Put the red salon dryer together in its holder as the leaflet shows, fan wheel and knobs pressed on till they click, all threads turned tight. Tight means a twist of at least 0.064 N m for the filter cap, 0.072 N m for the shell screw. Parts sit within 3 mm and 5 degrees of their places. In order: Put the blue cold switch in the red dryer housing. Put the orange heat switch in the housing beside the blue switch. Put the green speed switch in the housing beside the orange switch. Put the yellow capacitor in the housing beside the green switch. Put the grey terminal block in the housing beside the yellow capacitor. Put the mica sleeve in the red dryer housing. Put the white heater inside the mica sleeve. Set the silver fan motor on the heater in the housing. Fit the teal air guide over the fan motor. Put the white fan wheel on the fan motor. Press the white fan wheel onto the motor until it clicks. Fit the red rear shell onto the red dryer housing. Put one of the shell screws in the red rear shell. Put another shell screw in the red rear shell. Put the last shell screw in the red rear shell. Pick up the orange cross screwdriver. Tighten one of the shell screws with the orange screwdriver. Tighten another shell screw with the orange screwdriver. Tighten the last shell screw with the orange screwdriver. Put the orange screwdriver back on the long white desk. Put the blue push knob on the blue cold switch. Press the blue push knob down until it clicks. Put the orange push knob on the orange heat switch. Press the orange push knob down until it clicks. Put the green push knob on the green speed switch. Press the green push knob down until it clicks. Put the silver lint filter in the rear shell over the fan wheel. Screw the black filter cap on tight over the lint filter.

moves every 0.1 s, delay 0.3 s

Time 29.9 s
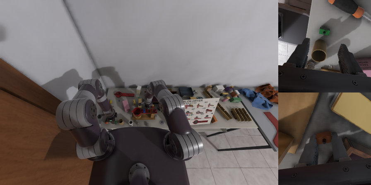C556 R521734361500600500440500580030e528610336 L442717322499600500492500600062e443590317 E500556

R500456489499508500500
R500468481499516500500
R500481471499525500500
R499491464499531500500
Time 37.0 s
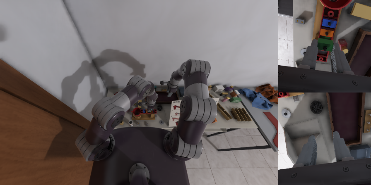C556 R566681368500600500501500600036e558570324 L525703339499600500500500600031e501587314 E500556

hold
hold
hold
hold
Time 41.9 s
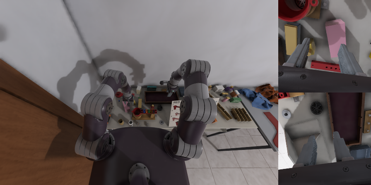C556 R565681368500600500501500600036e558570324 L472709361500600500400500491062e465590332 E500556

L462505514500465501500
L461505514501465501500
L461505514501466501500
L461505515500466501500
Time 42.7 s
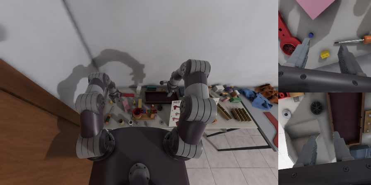C556 R565681367500600500501500600036e558570324 L438715375501600499460499408062e442600336 E500556

L476503509500478501500
L484502506501485501500
L490500503501491500500
L496499501500496500500
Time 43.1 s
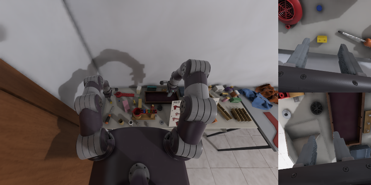C556 R566681367500600500501500600036e559570324 L424717380501600499503499400062e434607336 E500556

hold
hold
hold
hold
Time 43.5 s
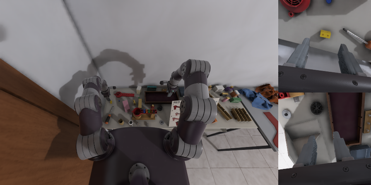C556 R565681367500600500501500600036e558570324 L421717381501600499512499401062e432609336 E500556

hold
L501499499
hold
L501499499
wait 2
L500503497501501500477
L500510495501502501500
L500520496501501501500
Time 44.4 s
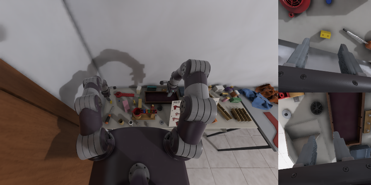C556 R565681367500600500501500600036e558570324 L421717381500600499511499401062e432609336 E500556

L500529497501501500500
L500531498501501500500
L500529498
L500524498
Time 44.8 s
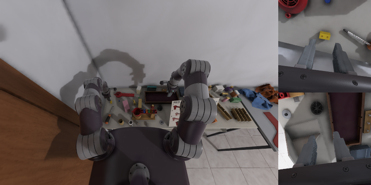C556 R565681368500600500501500600036e558570324 L421724380500600500510500400039e432616336 E500556

L500517499
L500510499
L500505499
L501503499
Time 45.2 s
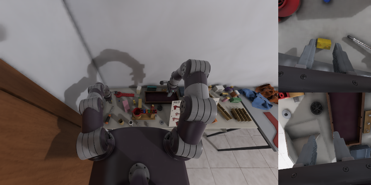C556 R565681367500600500501500600036e558570324 L421736380500600501509501400039e433628335 E500556

hold
hold
L500498499500500500487
hold
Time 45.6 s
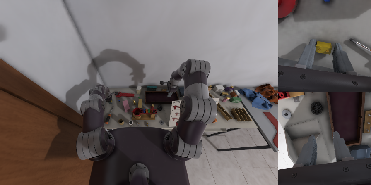C556 R565681367500600500501500600036e558570324 L421739380500600501509501400039e433630335 E500556

hold
hold
hold
hold
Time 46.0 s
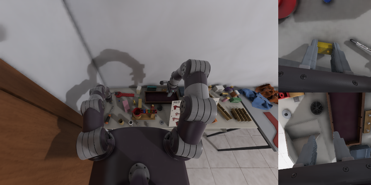C556 R565681367500600500501500600036e558570324 L421739380500600501509501400031e433630335 E500556

L500493499
L500484499
L500471499
L501460499
L502454498
L505453497
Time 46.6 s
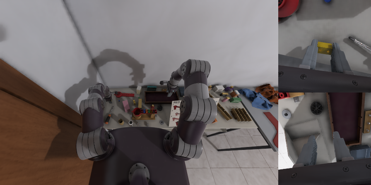C556 R565681367500600500501500600036e558570324 L421732380500600502509502400031e433622336 E500556

L515463494
L526476490
L538485486500501500500
L549489482500502500500
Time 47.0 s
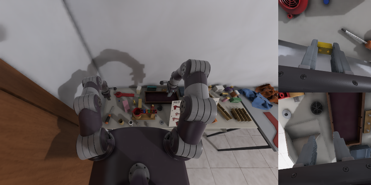C556 R565681367500600500501500600036e558570324 L424714379500600502509502400031e434602336 E500556

L555491479
L558492478499501499500
L559492478499502499500
L559491478
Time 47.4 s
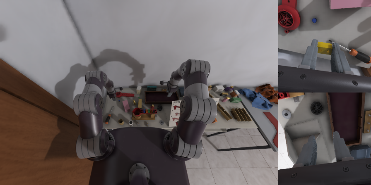C556 R565681367500600500501500600036e558570324 L444709372499600502507502400031e447592334 E500556

L559491478500501499500
L559492478500502499500
L559492478
L559491477499502499500
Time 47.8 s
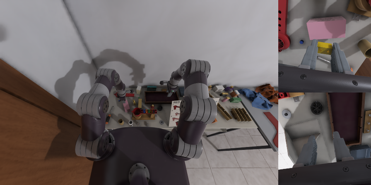C556 R565681368500600500501500600036e558570324 L470705362499600502505502400031e464586330 E500556

L558491478
L559492478500501499500
L559492478500502499500
L558492478
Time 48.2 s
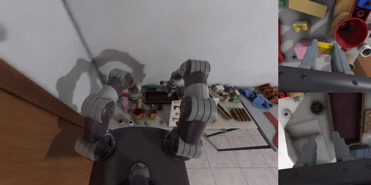C556 R565681368500600500501500600036e558570324 L499701352499600501503502400031e481583324 E500556

L554494480499501499500
L547499482499501499500
L535507487500501499500
L522515491
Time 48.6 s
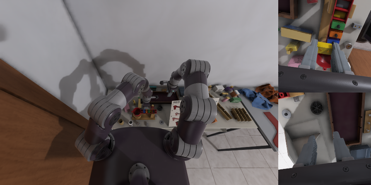C556 R565681368500600500501500600036e558570324 L523699343499600501501501400031e496583315 E500556

L511516495
L503512497
L499506498
L499501499
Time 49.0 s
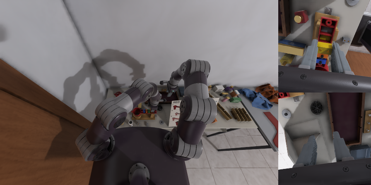C556 R565681368500600500501500600036e558570324 L531704340500600501500501400031e503589312 E500556

hold
hold
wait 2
L498499500
hold
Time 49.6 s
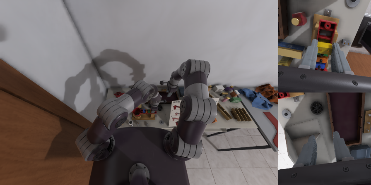C556 R565681368500600500501500600036e558570324 L531705339500600501500501400031e503591313 E500556

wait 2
L499503499500501500500
L499506498
L499508498
L499508499
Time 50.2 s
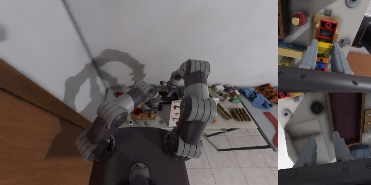C556 R565681368500600500501500600036e558570324 L531706340500600501500501400031e503591313 E500556

L499507499
L499505499
hold
hold
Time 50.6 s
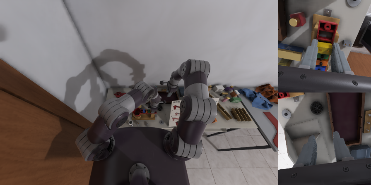C556 R565681368500600500501500600036e558570324 L531709340500600501499501400031e504594313 E500556

L499501499
L499502499
L499503499
L499502499500500500510
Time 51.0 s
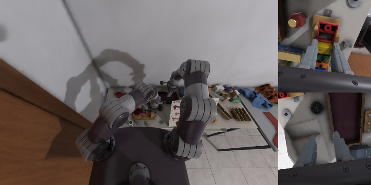C556 R565681368500600500501500600036e558570324 L531711340500600501499501400031e504595313 E500556

L499501499500500500506
L499499499
L499495499
L499493499
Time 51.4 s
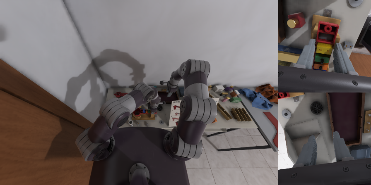C556 R565681368500600500501500600036e558570324 L531712339500600501499501400037e504596314 E500556

L499493499
L499492499
L498490499
L496489498500501500464
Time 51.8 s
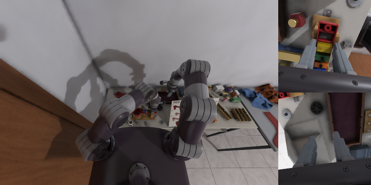C556 R565681368500600500501500600036e558570324 L531710340500600501499501400037e504594313 E500556

L487489493
R498499498500500500525 L476491486500501500500
R493500495 L464496480
R486502491 L454502475500502500500
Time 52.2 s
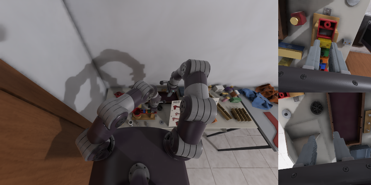C556 R565681368500600500501500600036e558570324 L527705338500600501498501400000e502589312 E500556

R476506483 L447505474500503500500
R466510475 L444506476
R458513468500501500500 L443508481499502501500
R454517462e486500498 L442509485499503501500e464506504
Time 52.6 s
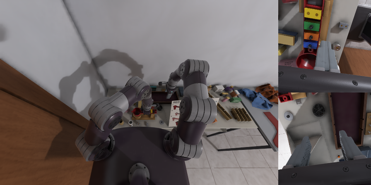C556 R559683364500600500501500600061e554569324 L509706329501600501495501400000e495583312 E500556

R455522458 L441511489
R458524456500501500500 L441511493500502500500
R464527454 L444511495500503501500
R470531452 L449511497500502501500
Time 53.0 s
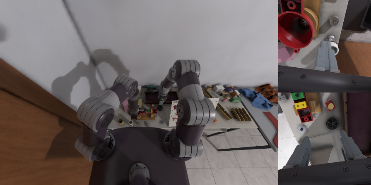C556 R541690348500600500502500600061e543568322 L484710322500600500492500400000e479584314 E500556

R476533453 L458509499500501501500
R480533455 L468507501500501501500
R485530462500501500500 L478505502
R490525473 L486502502
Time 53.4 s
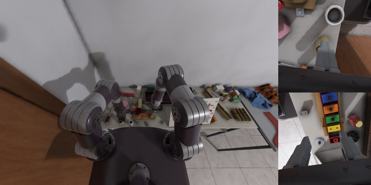C556 R527706326501600500502500600061e530577322 L461716321501600500489500401000e461589314 E500556

R494519483
R498512492 L499499501
R500506498500500501500
hold
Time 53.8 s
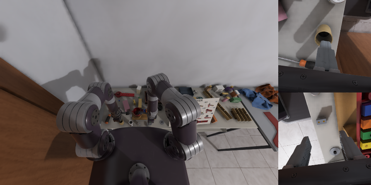C556 R523716315501600500503500600061e521588321 L456717322500600500488500401000e455591313 E500556

hold
hold
hold
R501500499
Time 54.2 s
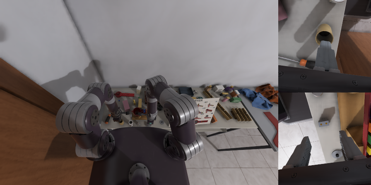C556 R523717315500600500503500600061e520590321 L455717322500600500489500401000e455591312 E500556

R502500499 L501500499
hold
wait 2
R499504499500500500477
R498511498500499500500
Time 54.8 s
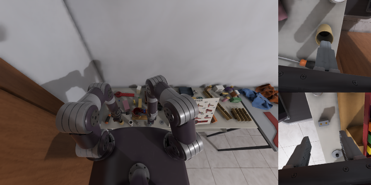C556 R523717315500600500503500600061e521590321 L456717322500600500489500401000e455591312 E500556

R498522498
R499530498
R500532499
R500530499501500501500 L501499499
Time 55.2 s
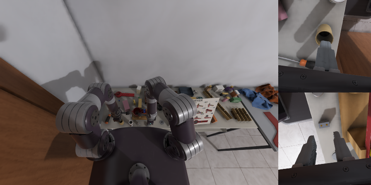C556 R522724315500600500502500600038e519596322 L456717322500600500489500401000e455591312 E500556

R500523499
R500517499
R500511499
R500506499
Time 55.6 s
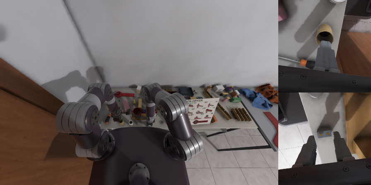C556 R522736315500600500502500600038e519609323 L456717322500600500489500401000e455591312 E500556

hold
hold
R501500499500500500487
R501500499
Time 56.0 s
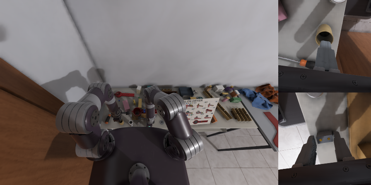C556 R522739315500600500502500600038e519613323 L456717322500600500489500401000e455591312 E500556

hold
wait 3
R500494500
R500487500
R500476499
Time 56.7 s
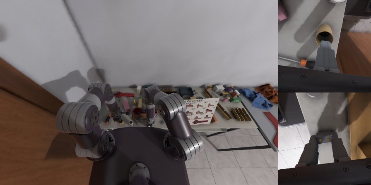C556 R522739315500600500502500600030e519613324 L456717322500600500489500401000e455591312 E500556

R500466499
R501457499
R503452500
R509459502
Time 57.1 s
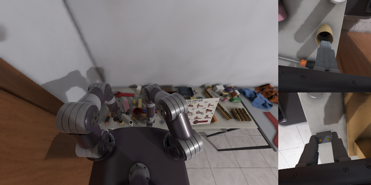C556 R522729315499600501502499600030e519603323 L456717321500600500489500401000e455591312 E500556

R517470506500499499500
R525481512
R529488519
R525490528
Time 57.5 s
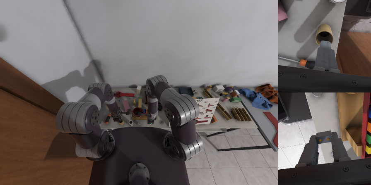C556 R525713316499600501502499600030e525585321 L456717322500600500489500401000e455591313 E500556

R517490536
R508491534501499499500
R501493528501499499500
R499495520
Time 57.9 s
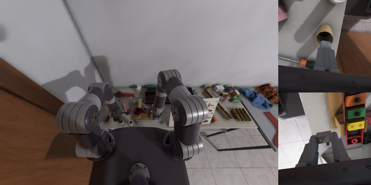C556 R536707329500600500501500600030e537580324 L455717322500600500489500401000e455591312 E500556

R499497512
R500498505e496497521
Re496497522
Re497499514
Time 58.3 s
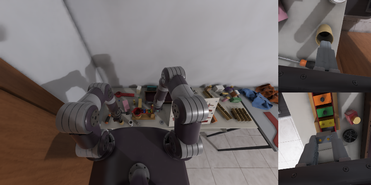C556 R536705338500600501500499600030e538579325 L456717321500600500489500401000e455591312 E500556

Re497499511
hold
hold
R501504499
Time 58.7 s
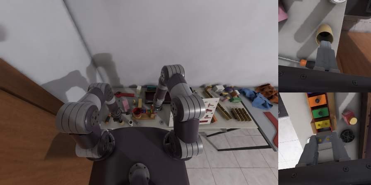C556 R536705339500600501500499600030e538579328 L456717321500600500489500401000e455591312 E500556

R501508499499501500500
R501510500
R501509500
R500508499
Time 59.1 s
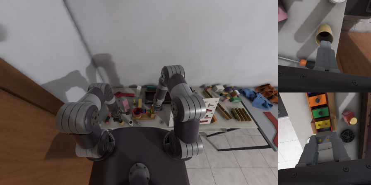C556 R536707339500600500501500600030e538581328 L456717322500600500489500401000e455591312 E500556

R500506499
hold
hold
hold
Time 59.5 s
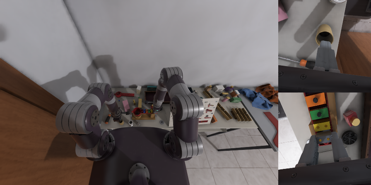C556 R536711339500600500501500600030e538584330 L456717321500600500489500401000e455591312 E500556

R500501499 L501505499501501500500
R500502499 L501512499
R500502499 L501518499501500500500
R500502499500500500510 L500521499
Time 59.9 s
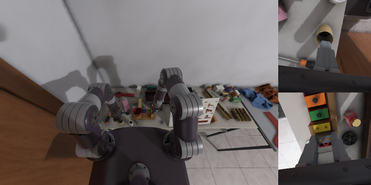C556 R536711339500600500501500600030e538585330 L456719322500600501488501401000e455592312 E500556

R500501499500500500506 L500520499
R500499499 L500516499
R500496499 L500511499
R500493499 L500506499501500500517
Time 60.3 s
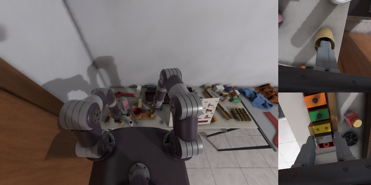C556 R536712339500600500501500600038e538586330 L456727322500600501488501401000e455601311 E500556

R500492499 L500502500
R500494498 L500500499
R500496499
hold
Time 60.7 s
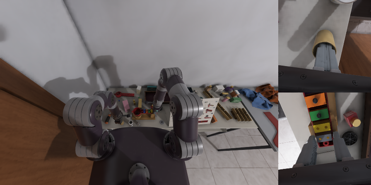C556 R536710339500600500501500600036e538584329 L456730322500600502488502401013e455605310 E500556

hold
hold
hold
hold
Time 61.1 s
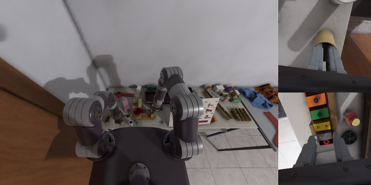C556 R536709339500600500501500600036e538583329 L456730322500600502488502401013e455605310 E500556

R501495499 L500493499
R501491501 L500484500
R505491507 L501470500
R509495515 L501457499
R513502524 L501449500
R517507530 L503448501
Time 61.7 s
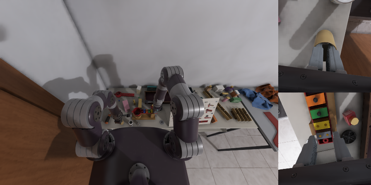C556 R537707340500600500501500600036e539580329 L456725322500600502488502401013e455597310 E500556

R516508529 L512458505499501500500
R513507523 L523472510498503500500
R509505516 L537485517499504500500
R505502509 L550495523499505500500
